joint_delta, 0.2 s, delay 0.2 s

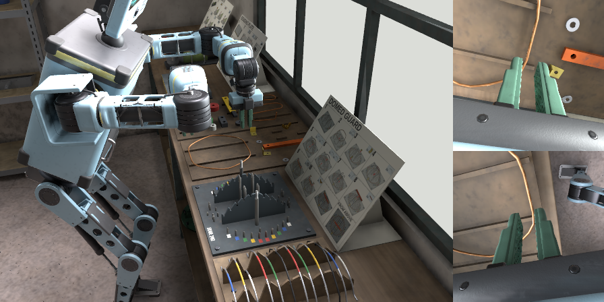R joints 120 10 -93 121 91 -86 2, 320 16 113, 0 0 -100, -95 -31 0, 16. L joints 117 23 -92 92 90 -88 -3, 521 82 109, -1 0 -100, 95 31 -1, 16. Torso joints 403. Base. Camera 585 -1344 868, -8 85 -52, 100 7 -4

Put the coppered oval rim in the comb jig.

R440487436484412535505500 L442498477482447545483500 B500500500
